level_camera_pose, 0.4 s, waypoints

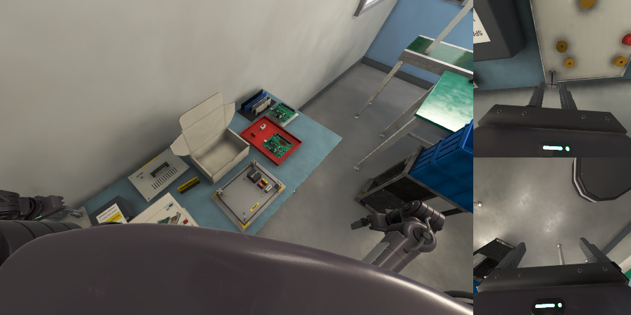R 508 691 112, 0 100 0, -99 0 17, 110. L -650 656 164, -11 98 17, -85 -1 -53, 30. Base. Head 10 58. Camera 740, 0 85 53, 100 0 0
R627673278500600500401500517110 L338664291489598517415499447030 B500500500 E500500

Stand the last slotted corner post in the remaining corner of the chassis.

L336675293489598518416500446030
